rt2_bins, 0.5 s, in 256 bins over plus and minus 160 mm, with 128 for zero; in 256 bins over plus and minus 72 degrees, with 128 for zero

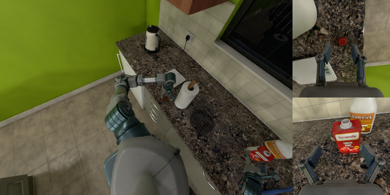R 539 -349 99, 94 12 -32, 7 -99 -15, 96. L 411 306 61, 0 -1 -100, -95 31 0, 51. Base. Camera 26 50 855, 28 37 -88, 80 -60 0

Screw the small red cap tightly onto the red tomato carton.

0 130 111 124 116 123 125 1 128 128 119 128 129 128 120 128 128 128
